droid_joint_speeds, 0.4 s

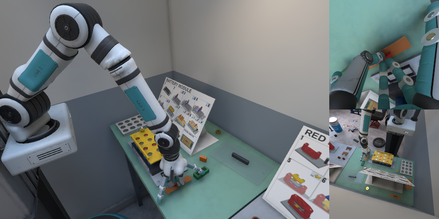R joints 35 44 112 11 19 -136, 472 -272 28, 10 0 -99, -1 100 0, 2, tips 0 -11 147, 102 -33 138, 5 6 149, -6 6 147, -103 -34 137. Torso joints 801. Base. Camera 234 -721 656, 38 78 -49, 87 -48 -10

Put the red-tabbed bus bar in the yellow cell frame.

[-0.14, -0.46, 0.27, -0.11, 0.18, 0.25, 1.00, 0.000, 0.000, 0.000, -0.017, 0.004, 0.010, 0.000, -0.003, -0.003, 0.000, 0.000, 0.000, 0.021, 0.006, 0.012, 0.000, 0.000, 0.000, 0.000]
